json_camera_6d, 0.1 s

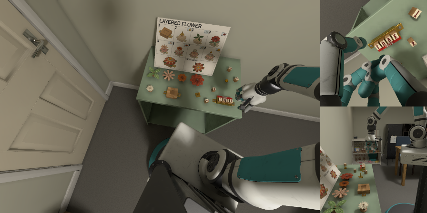R 417 -27 672, 1 29 96, 20 -94 28, 30, tips 0 -33 147, -20 7 93, 11 15 147, -10 15 147, 13 4 122. Base. Camera 781, 0 -36 -93
{"arm": {"position": [0.417, -0.027, 0.672], "rotation": [-0.981, -0.184, 0.065, 0.195, -0.939, 0.283], "gripper": 0.030, "thumb": [0.000, -0.033, 0.147], "index": [-0.020, 0.007, 0.093], "middle": [0.011, 0.015, 0.147], "ring": [-0.010, 0.015, 0.147], "little": [0.013, 0.004, 0.122]}, "base": [0.000, 0.000, 0.000]}

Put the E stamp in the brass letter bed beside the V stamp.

{"done": true}
